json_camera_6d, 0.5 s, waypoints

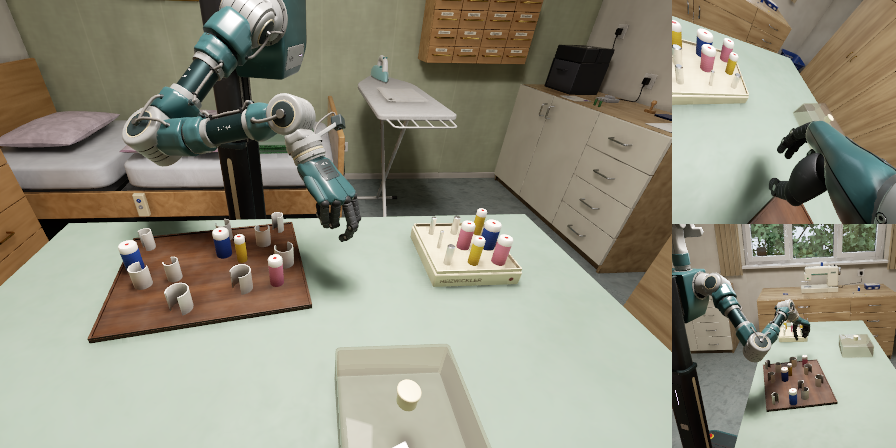R 0 7 658, -2 84 54, 70 40 -59, 37, tips 15 21 125, 24 73 126, 6 72 126, -10 41 66, -21 39 60. Base. Camera 487, 3 -84 -54
{"arm": {"position": [0.000, 0.007, 0.658], "rotation": [0.713, -0.366, 0.598, 0.701, 0.398, -0.592], "gripper": 0.037, "thumb": [0.015, 0.021, 0.125], "index": [0.024, 0.073, 0.126], "middle": [0.006, 0.072, 0.126], "ring": [-0.010, 0.041, 0.066], "little": [-0.021, 0.039, 0.060]}, "base": [0.000, 0.000, 0.000]}

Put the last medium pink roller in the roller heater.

{"arm": {"position": [-0.114, 0.040, 0.649], "rotation": [0.713, -0.362, 0.600, 0.700, 0.401, -0.591], "gripper": 0.037, "thumb": [0.015, 0.021, 0.125], "index": [0.024, 0.073, 0.126], "middle": [0.006, 0.073, 0.126], "ring": [-0.010, 0.041, 0.066], "little": [-0.021, 0.039, 0.060]}, "base": [0.000, 0.000, 0.000]}
